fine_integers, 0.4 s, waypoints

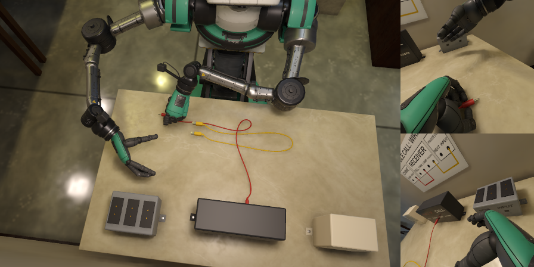R 618 -223 120, -13 92 -38, 98 6 -20, 96, tips 15 -12 123, 21 106 124, 4 106 125, -13 107 122, -28 104 102. L 424 -227 -3, 3 -41 -91, -100 2 -4, 7, tips 17 -31 106, 18 -63 108, 6 -43 74, -10 -40 66, -21 -39 59. Base. Camera 874 -37 1027, -36 -5 -93, -12 99 0
61819,-22320,11994,-14965,-13943,-7809,9600,1497,-1205,12306,2109,10565,12424,397,10633,12532,-1252,10668,12163,-2813,10437,10222,42426,-22671,-251,19722,-20350,4623,669,1725,-3134,10636,1770,-6286,10793,636,-4321,7384,-979,-4001,6568,-2140,-3940,5946,0,0,0

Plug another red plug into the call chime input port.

61816,-22315,11994,-14965,-13942,-7809,9600,1492,-1200,12307,2112,10562,12425,393,10631,12533,-1256,10666,12164,-2815,10434,10224,42431,-22672,-253,19723,-20349,4624,8,1771,-3488,10635,1852,-5498,10814,633,-4348,7313,-982,-4044,6591,-2076,-3940,5886,24,-3,-3
